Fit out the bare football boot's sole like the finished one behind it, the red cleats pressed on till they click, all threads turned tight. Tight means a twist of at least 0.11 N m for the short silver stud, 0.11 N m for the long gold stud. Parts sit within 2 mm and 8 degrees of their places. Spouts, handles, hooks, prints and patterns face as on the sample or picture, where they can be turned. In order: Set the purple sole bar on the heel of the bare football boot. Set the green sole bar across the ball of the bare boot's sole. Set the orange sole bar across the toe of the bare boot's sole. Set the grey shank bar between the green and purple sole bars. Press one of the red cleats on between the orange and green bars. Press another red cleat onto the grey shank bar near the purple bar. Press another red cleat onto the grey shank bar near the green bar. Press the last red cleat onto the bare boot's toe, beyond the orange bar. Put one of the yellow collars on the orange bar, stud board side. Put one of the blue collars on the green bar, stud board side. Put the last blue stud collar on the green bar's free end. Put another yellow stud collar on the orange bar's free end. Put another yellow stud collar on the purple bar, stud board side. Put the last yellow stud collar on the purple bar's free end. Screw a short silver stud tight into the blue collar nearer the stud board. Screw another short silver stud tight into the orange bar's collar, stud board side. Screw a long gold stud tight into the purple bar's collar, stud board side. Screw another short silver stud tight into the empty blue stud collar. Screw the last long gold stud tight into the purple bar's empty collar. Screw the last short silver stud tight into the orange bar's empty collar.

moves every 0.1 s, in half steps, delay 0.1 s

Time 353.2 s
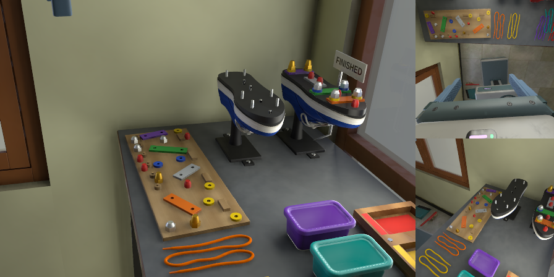C527 R452524388499600500539500408110e391447327

hold
B502500504
B506500514
B512500528
B518501542
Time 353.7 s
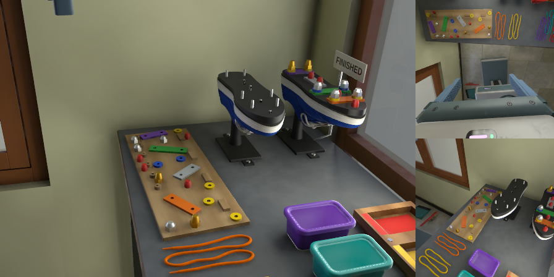C527 R451524391499600500541500409110e392447327

R500500503 B523501554
B528502562
B531502568
B533502573
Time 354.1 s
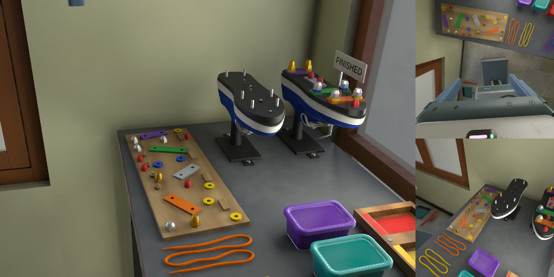C527 R448524407499600499556500417110e399447334

B533502575
B533502576
B532502573
B530502566
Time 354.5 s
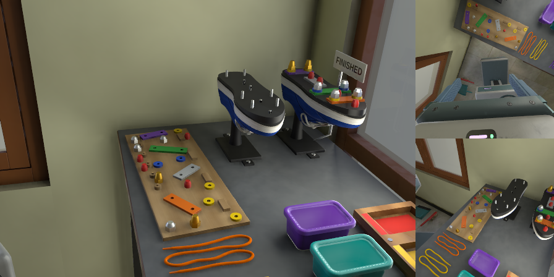C527 R439524428499600499573500432110e408447346

B526502557
B521501547
B515501535
B510501522
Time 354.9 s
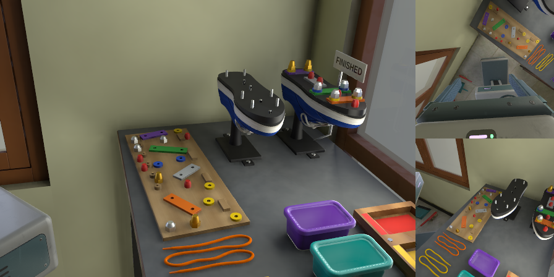C527 R429524443500600499583500444110e412447357

hold
R501500499
hold
hold
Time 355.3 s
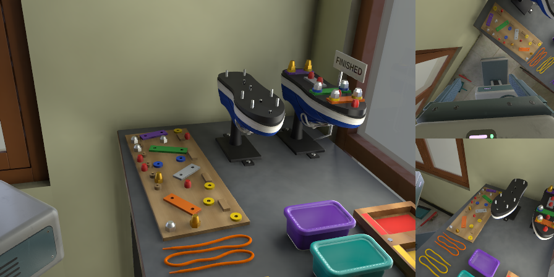C527 R428524444500600499585500447110e413447360

hold
hold
R504502504500500500460
R507506510500502500460
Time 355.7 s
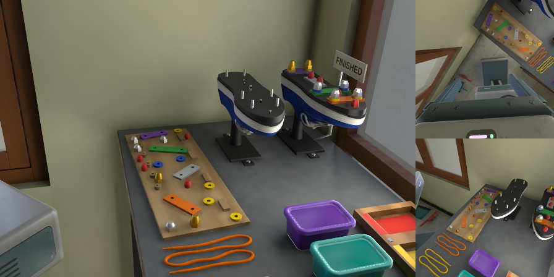C527 R428524444500600499584500446110e413447359

R515522519500506500460
R521540529500508500460
R529562538500510500463
R534576544500512500500
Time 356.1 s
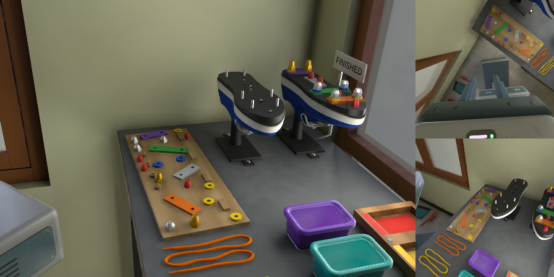C527 R431530450500600499582500443031e414447365

R537584547500512500500
R537586547501514499500
R537588545501514499500
R539588543501514499500
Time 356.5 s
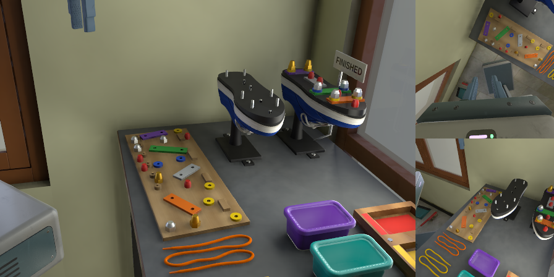C527 R439549460500600499576499435031e416450382

R540588545500514500500
R539588543501514501500
R540588542503514500500
R540588539501512499500
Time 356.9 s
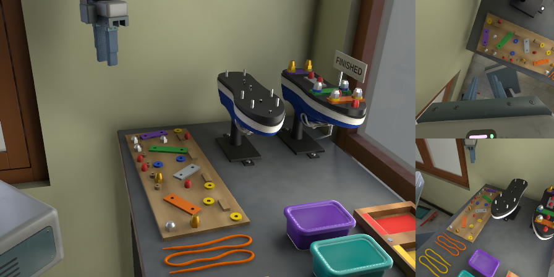C527 R447568469499600499569500427031e421458399

R542588538501512499500
R543588539501514499500
R543586536501514499500
R544582531501512499500
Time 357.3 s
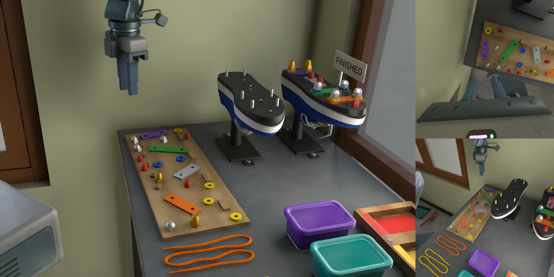C527 R456587477500600499561500421031e427469415

R540574526500510500500
R537564520501510501500
R529552514503508500500
R524538508501506499500
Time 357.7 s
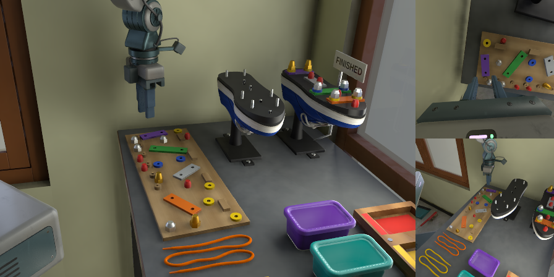C527 R464603483499600499555500416031e433481426

R517524507
R511516503500502500500
R504508502500502500500
hold
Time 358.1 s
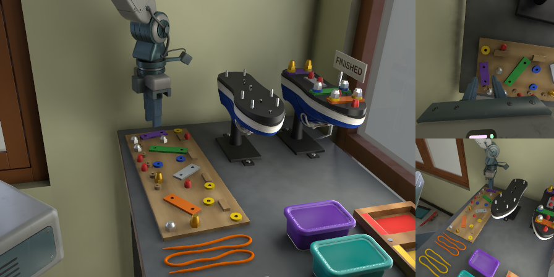C527 R468608484500600500552500415031e436486429

hold
hold
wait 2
R500506500
R500512500
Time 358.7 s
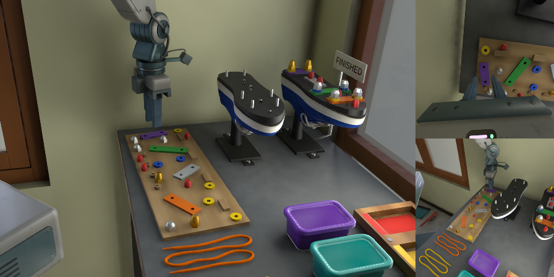C527 R468608484500600500552500415031e436487430

R500520500
R500524500
R500526500501502499500
R500522500
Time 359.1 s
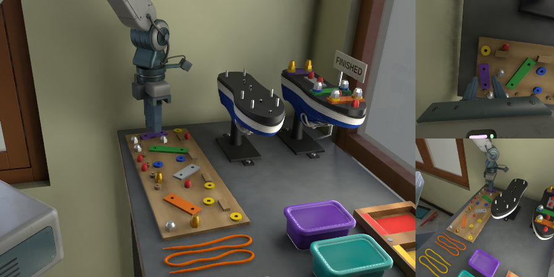C527 R467612484500600500552500415031e437489431

R500518497500500500500
R500512500
hold
R500500500
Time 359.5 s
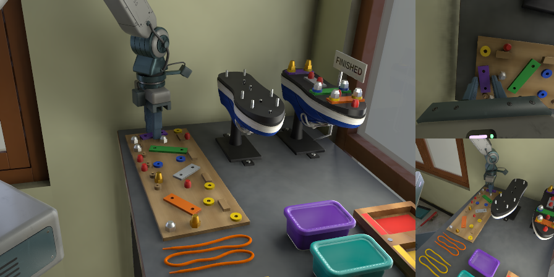C527 R467616484500600500552500414031e437491432

R500500500500500500469
hold
hold
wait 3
R501490499
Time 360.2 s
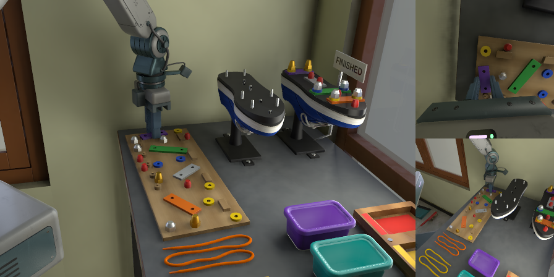C527 R467616484500600500552500414023e437491433

R501476499
R501456499500502500500
R504442499500504500500
R516422499500508500500
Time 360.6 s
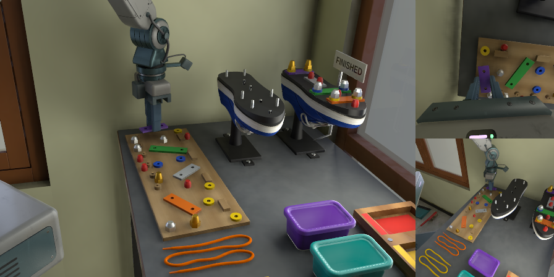C527 R468609484500600500551500414023e437488431

R527408500500510500500
R540404499500510500500
R552410499499510501500
R564416499499510501500
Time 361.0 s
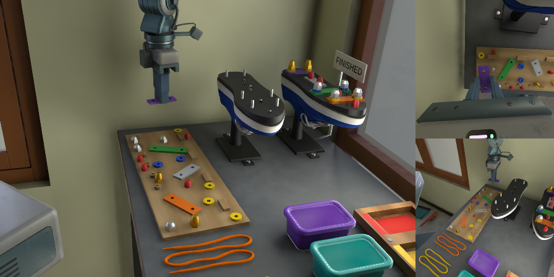C527 R474590484500600500545500411023e436480424

R572420500500512500500
R579428499500512500500
R584434500500510500500
R586444500500510500500
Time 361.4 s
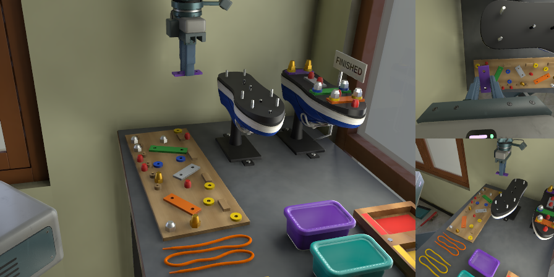C527 R490573484500600500537500407023e441478420

R588450499500510500500
R582460499500510500500
R572472500501508499500
R557486500501506499500
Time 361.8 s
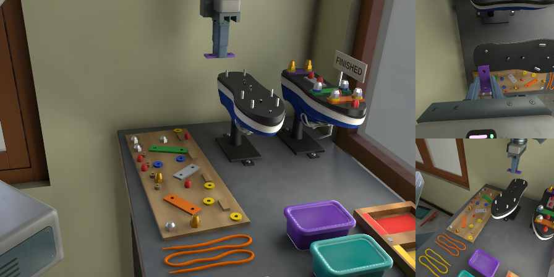C527 R509563484499600500530500405023e450483420

R543496499500504500500
R525506501
R511512501499502499500
hold
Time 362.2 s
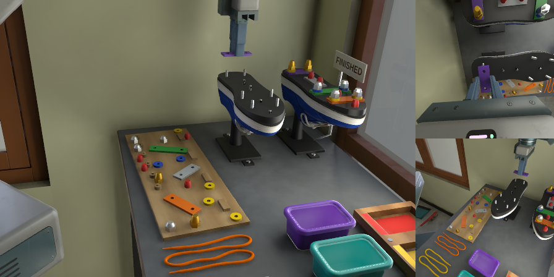C527 R517563485499600500528500404023e456489422

hold
R500500500
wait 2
R500502500
R500506503501500499500
R500510503
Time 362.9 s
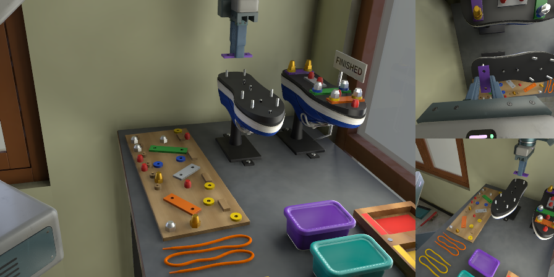C527 R517564485500600500527500404023e456490422

R500512503501500499500
R500512503
R500510503501498499500
R499510501
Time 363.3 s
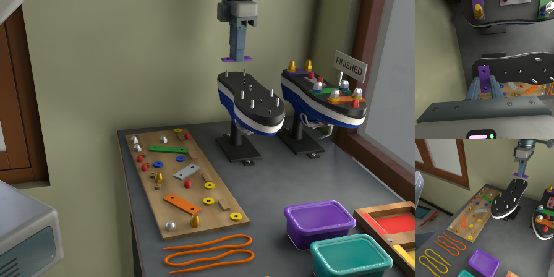C527 R517566485501600501527500404023e456490422

R500510500
R500512500
R501512499
R499512499
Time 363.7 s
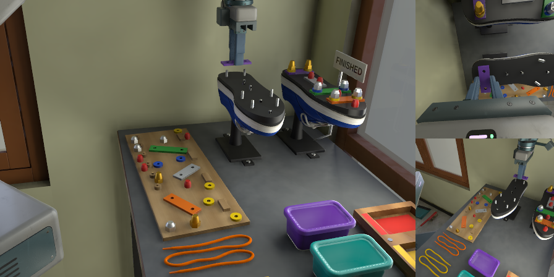C527 R516569486502600501528501404023e456490423

R500512500
R500512500
R500510500
R500510500
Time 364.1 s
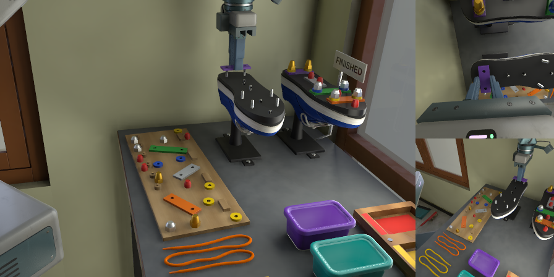C527 R516572486502600501528501404023e456491423

R500510500
R500512500
R500512500
R500512500
